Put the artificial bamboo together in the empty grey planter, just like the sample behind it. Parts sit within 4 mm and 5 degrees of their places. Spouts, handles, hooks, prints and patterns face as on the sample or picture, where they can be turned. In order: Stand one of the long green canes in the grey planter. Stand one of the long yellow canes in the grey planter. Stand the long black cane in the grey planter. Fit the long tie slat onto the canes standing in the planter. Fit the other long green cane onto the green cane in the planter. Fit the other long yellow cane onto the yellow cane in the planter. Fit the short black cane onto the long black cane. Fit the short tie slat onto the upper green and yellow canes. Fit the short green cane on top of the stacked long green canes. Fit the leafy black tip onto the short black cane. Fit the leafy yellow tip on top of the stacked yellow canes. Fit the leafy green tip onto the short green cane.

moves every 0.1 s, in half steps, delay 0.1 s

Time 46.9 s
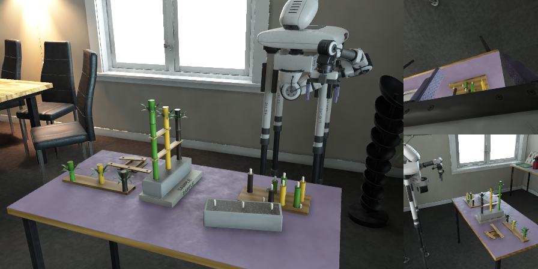C521 R635605634500600500589500454110e700573691

hold
R500494500
R500480500e500482500
R500464500e500464500
R500456500e500454500
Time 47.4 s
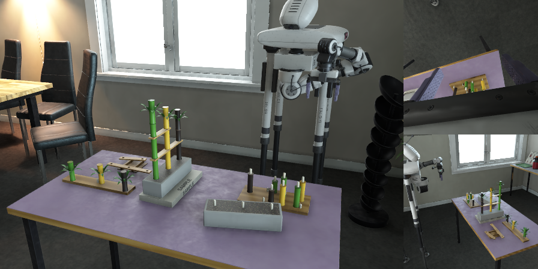C521 R635602634500600500589500454110e700571691

R500462500e501458502
R500474500e500472500
Re502490499
hold
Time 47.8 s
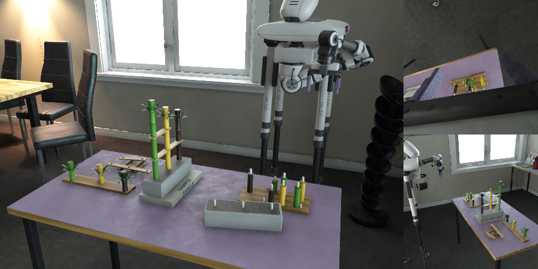C521 R635595634500600500589500454110e700563691

hold
hold
Re503510492
Re505526479
hold
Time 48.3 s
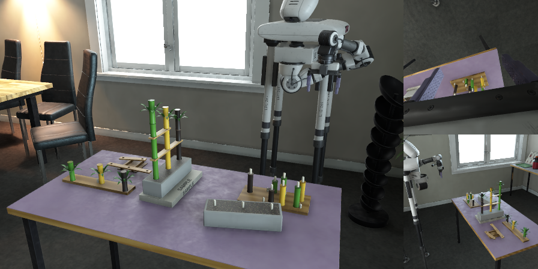C521 R635595634500600500589500454110e700564690

hold
hold
hold
B505496500
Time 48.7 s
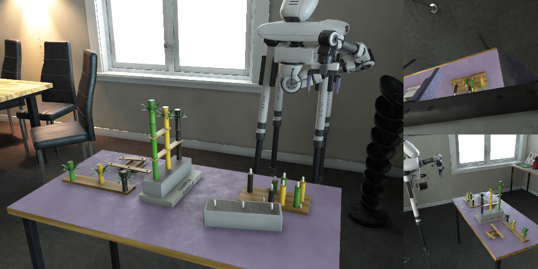C521 R635595634500600500589500454110e701566688

B514488500
B526479500
B535471500
B541465500
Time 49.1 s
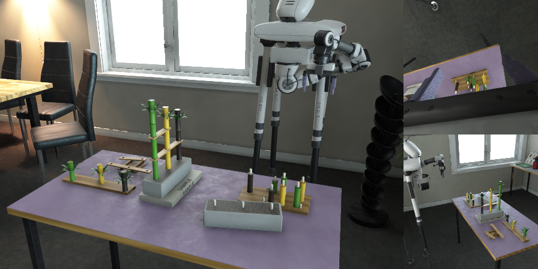C521 R627595631500600500589500454110e695566686

B545462500
B547461500
B546462500
B542465500
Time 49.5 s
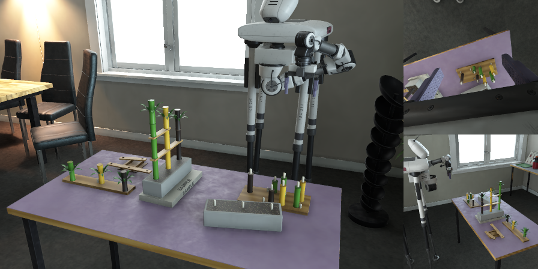C521 R604595621500600500589500454110e673566676

B535471500
B526478500
B516486500
B507494500
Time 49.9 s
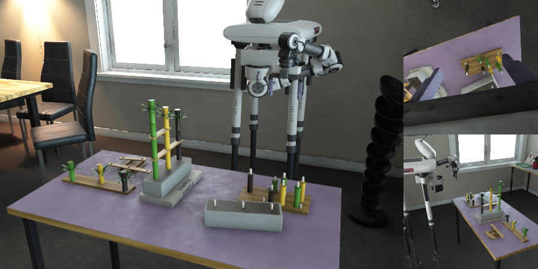C521 R588595614500600500589500454110e655566668

hold
hold
hold
hold
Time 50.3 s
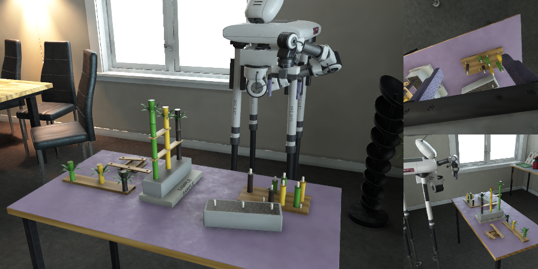C521 R587595613500600500589500454110e653566668

hold
hold
R500502500
R498510492500492500500
R497520481500486500500
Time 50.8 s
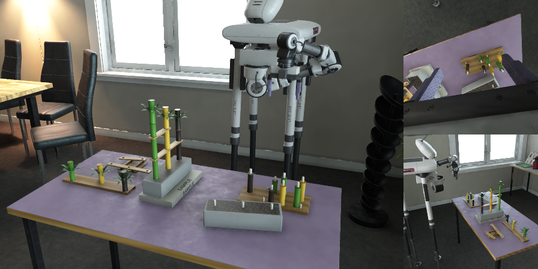C521 R587595613500600500589500454110e653566668

R497540463500482500500
R496560448500480500500
R494576436500478500500e493514461
R492582428500478500460e491514455
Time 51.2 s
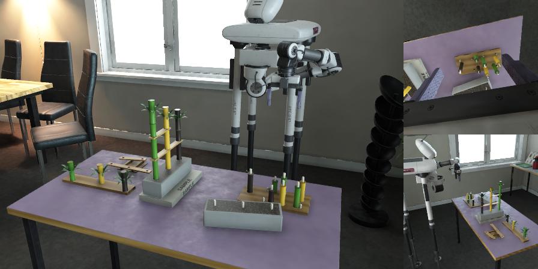C521 R586605605500600500594500467110e652568664

R491586424498478501460
R491588424498476501460
R491588426498476501500
R493588425499476498460
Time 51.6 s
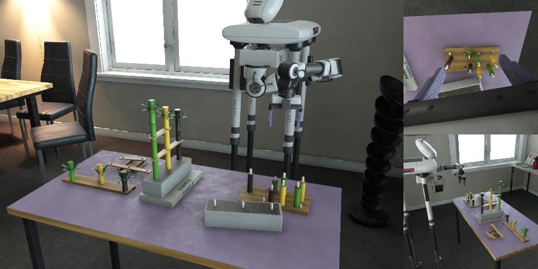C521 R584623589500600501599500483093e650572653

R493590425499478498460
R493592429498478501500
R493588438498478501500
R495578451497478499500
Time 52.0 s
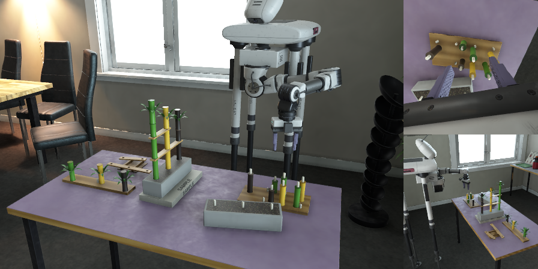C521 R583642575500600501600500499059e646580641

R495558469497480499500
R497538486498484501500
R499518494500490500500
R501504497500496500500
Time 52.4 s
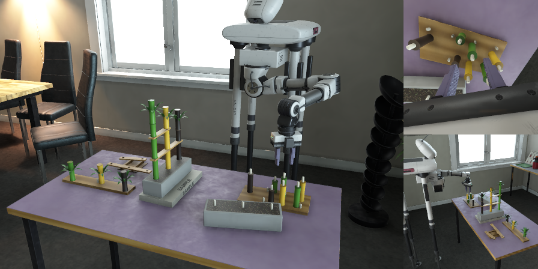C521 R582653569500600500599500512046e643586636

hold
hold
hold
hold
R500514500
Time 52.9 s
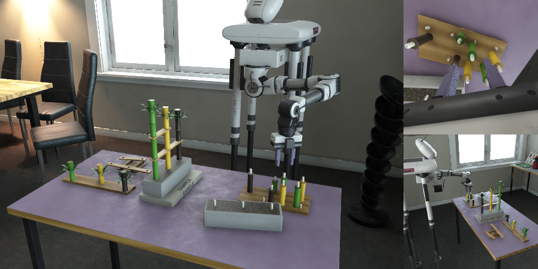C521 R582653569500600500599500513046e643586635

R501530497
R503552496
R504568495
R503574496
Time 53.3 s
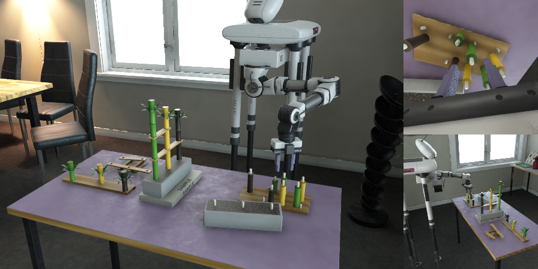C521 R582660568500600500599500513046e643589635

R502570499
R500552500
R500534500
R500514500
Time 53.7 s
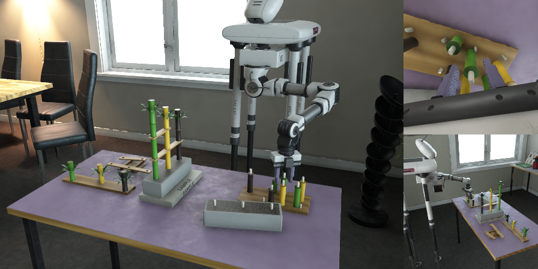C521 R583673568500600500599500513046e643596633

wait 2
R500500500500500500460
R500500500500500500460
R500500500500500500460
hold
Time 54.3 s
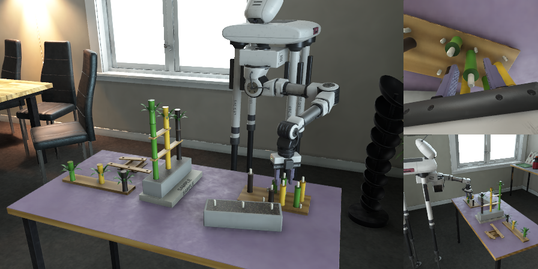C521 R583674568500600500599500513046e643597633

R500500500500500500463
hold
hold
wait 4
R500488500
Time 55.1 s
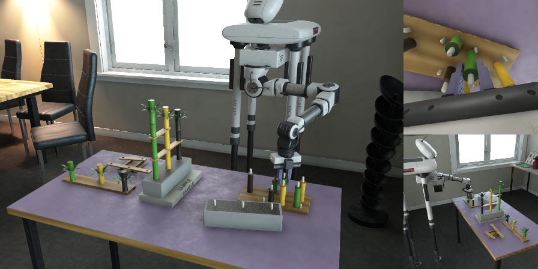C521 R583674568500600500599500513023e643597633

R500470500
R499442498
R498418496
R494398488500498500500
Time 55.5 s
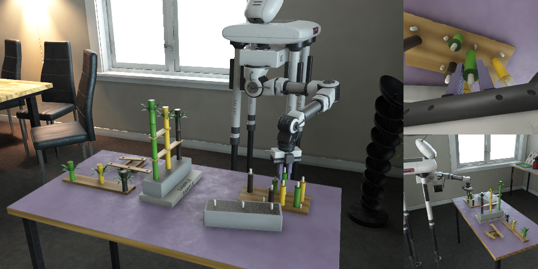C521 R582666568500600500599500513023e643593634

R490392476
R480396456500496500500
R470410437500496500500
R460436417500496500500
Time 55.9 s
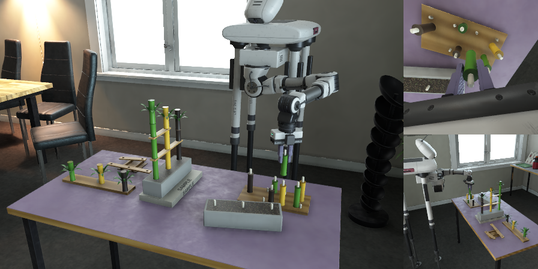C521 R580644561500600500599500515023e640583631

R454462405500496500500
R452486397500496500500
R453498394499496498500
R455504402497494499500
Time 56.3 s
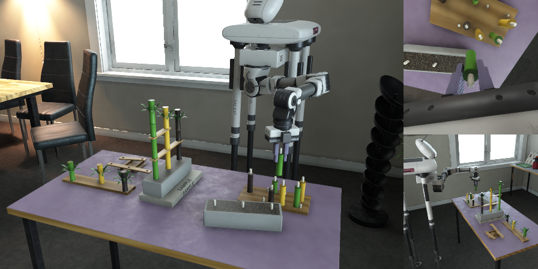C521 R570637541500600501598500518023e624580617

R458506414
R472506436497496499500
R484504459
R494502480
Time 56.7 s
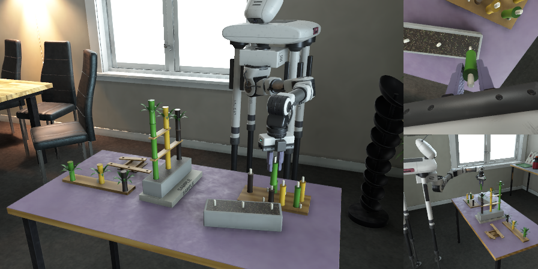C521 R562638526500600500598500521023e606583606

R499502494500498500500
hold
hold
R500512500
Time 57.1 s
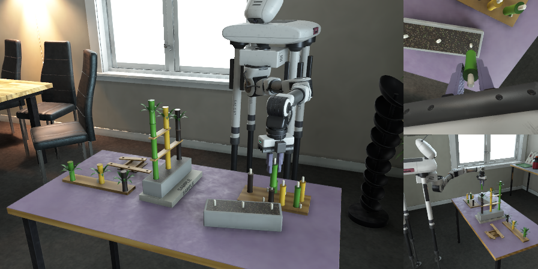C521 R562638524500600500598500522023e603583605

R502528499
R502550499
R502566499499500503500
R500568500
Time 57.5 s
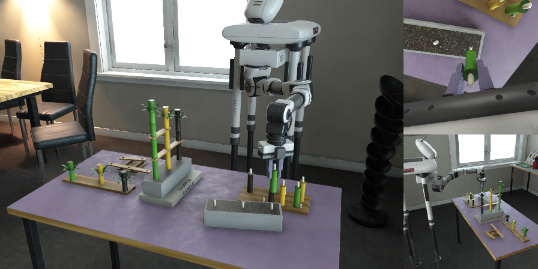C521 R562645524500600500598500522023e604586604

R502560499
R500546500
R500536500
R500528500
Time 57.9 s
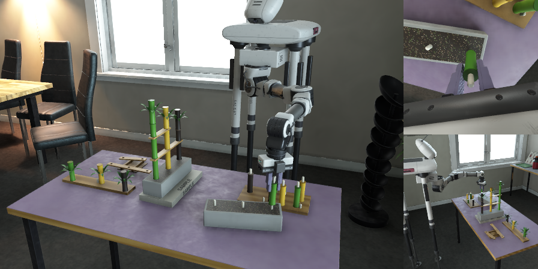C521 R562657524499600500598501522023e605592604

R500524500
R499522498
hold
hold
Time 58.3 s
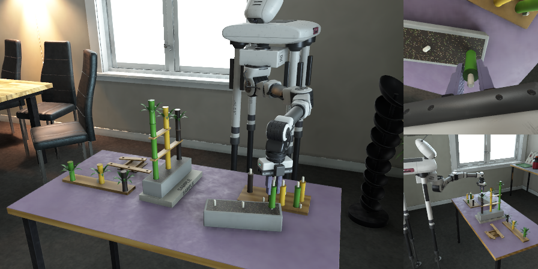C521 R562659524499600500598501522023e605594604

R500510500
R500512500
R500520500
R500528500
R500526500
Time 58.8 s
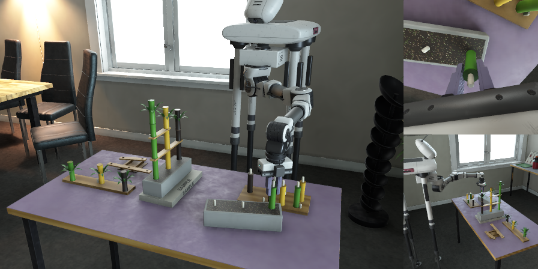C521 R562660524499600500598501522023e605595604

hold
hold
R502520499
R502522499502500499500
hold
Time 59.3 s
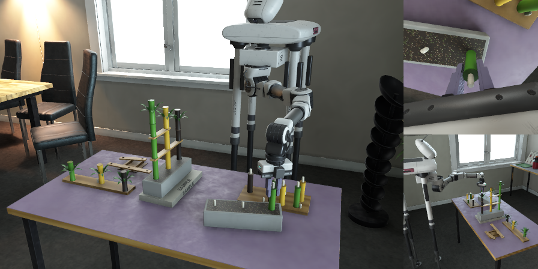C521 R562661524499600500598501522023e605595604

hold
R500518500
R500512500
R500508500500500500500
R500504500500500500523
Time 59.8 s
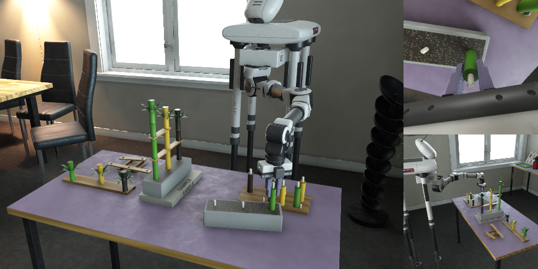C521 R562661524499600500598501522023e604595604

R500502500
hold
hold
hold
hold
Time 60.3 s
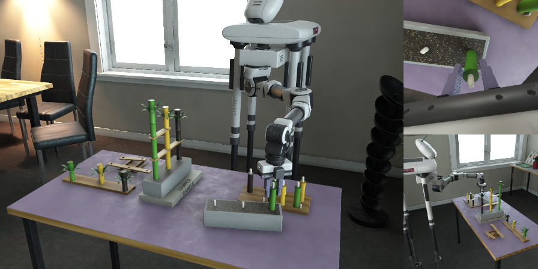C521 R562662524499600500598501522039e604595604

hold
hold
R500488500
R500472500
R502446504
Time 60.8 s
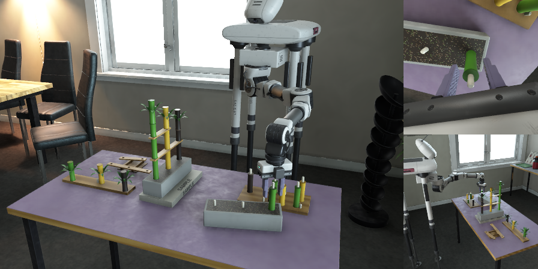C521 R562661524499600500598501522046e605595604

R505428509
R513420520501494497500
R520428535501486497500
R529456553500482500500
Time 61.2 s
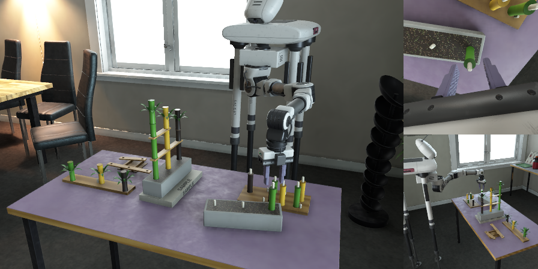C521 R563648526500600500597500524046e607588605

R538490566501480502500
R546524577501480502500
R548542581500478500500
R543556575502478499500
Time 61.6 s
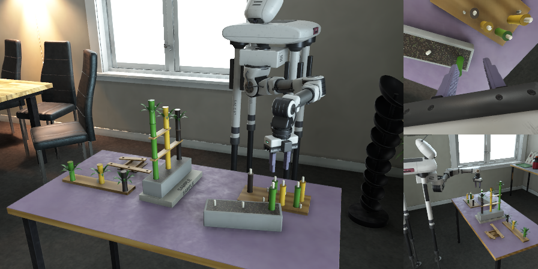C521 R571644539500600499593500537046e621584614

R534558561503480501500
R519548537501482502500
R509534518500484500500
R503518505500490500500
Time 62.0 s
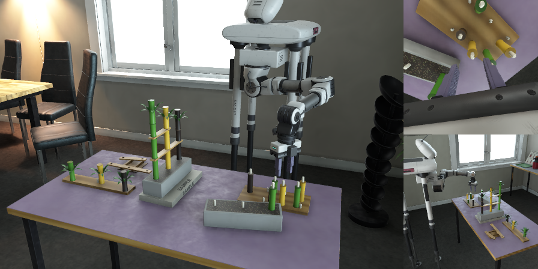C521 R578654551500600500587500550046e633587623

hold
hold
hold
R499510498
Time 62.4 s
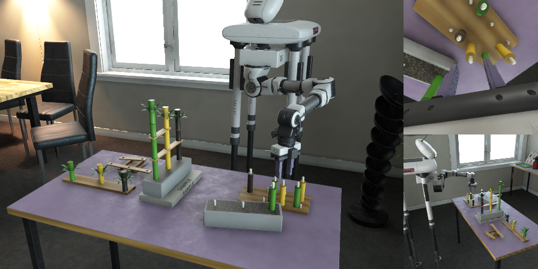C521 R578657552500600500584501554046e633588624

R501524497
R501542497
R500556500
R500562500
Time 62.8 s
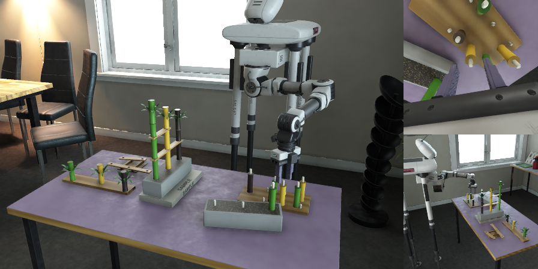C521 R578663552500600500584500554046e633590623

R500556500
R500542500
R500526500
R500512500
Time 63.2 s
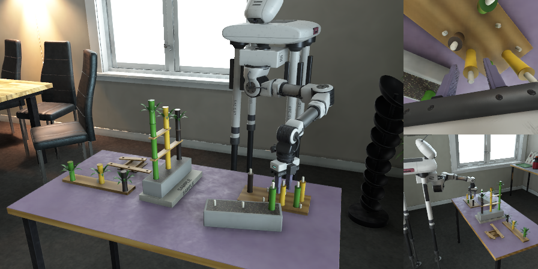C521 R578673552500600500584500554046e633596622

hold
R500500500
R500500500500500500460
R500500500500500500460
R500500500500500500460
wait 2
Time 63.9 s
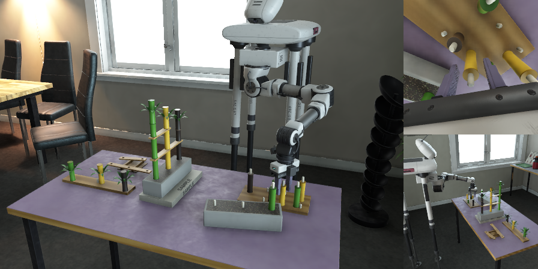C521 R578674552500600500584501554046e633596622

R500500500500500500465
hold
hold
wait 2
R500488500
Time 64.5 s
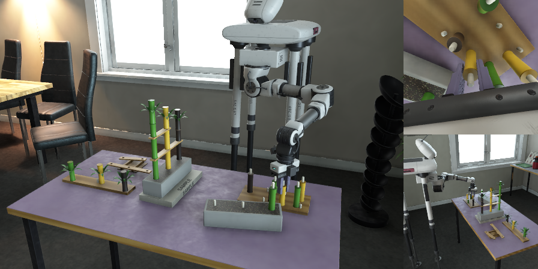C521 R578674552500600500584501554022e633596622

R499476498
R496458497
R490446494
R472440481
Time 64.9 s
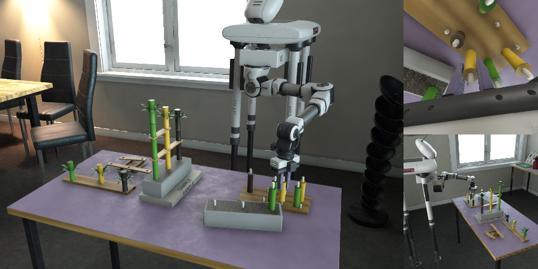C521 R578668551500600500584501554022e633594622

R451444466
R433448456
R423450450
R419452447
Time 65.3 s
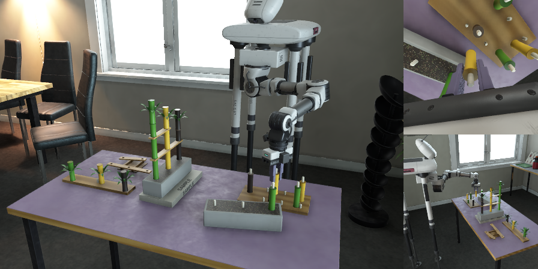C521 R567656544500600500584500554022e625589616

R418456445
R418458445
R421462446
R428474451
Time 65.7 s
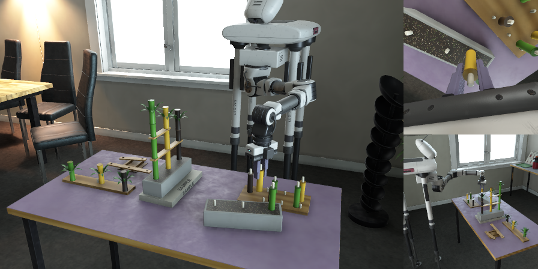C521 R550647533500600500584500554022e607586606

R439488459
R460504473
R479512486
R495510496
